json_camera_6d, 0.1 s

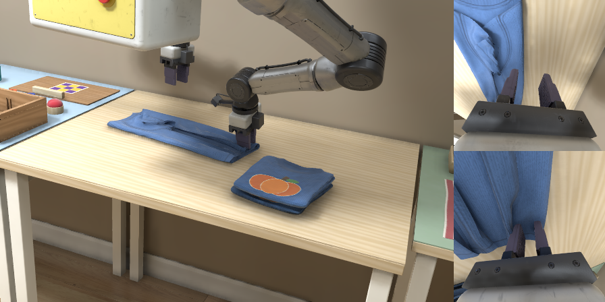R 53 -28 1439, 5 81 58, 49 -53 70, 20. L -152 -218 1581, -8 92 38, 63 -25 74, 40. Base. Camera 1325, 8 -92 -38
{"right": {"position": [0.053, -0.028, 1.439], "rotation": [-0.873, -0.246, 0.421, 0.485, -0.529, 0.697], "gripper": 0.020}, "left": {"position": [-0.152, -0.218, 1.581], "rotation": [-0.777, -0.297, 0.556, 0.625, -0.251, 0.739], "gripper": 0.040}, "base": [0.000, 0.000, 0.000]}

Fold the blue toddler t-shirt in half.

{"right": {"position": [0.046, -0.029, 1.425], "rotation": [-0.873, -0.246, 0.421, 0.485, -0.527, 0.698], "gripper": 0.020}, "left": {"position": [-0.152, -0.218, 1.580], "rotation": [-0.776, -0.297, 0.556, 0.625, -0.251, 0.739], "gripper": 0.040}, "base": [0.000, 0.000, 0.000]}
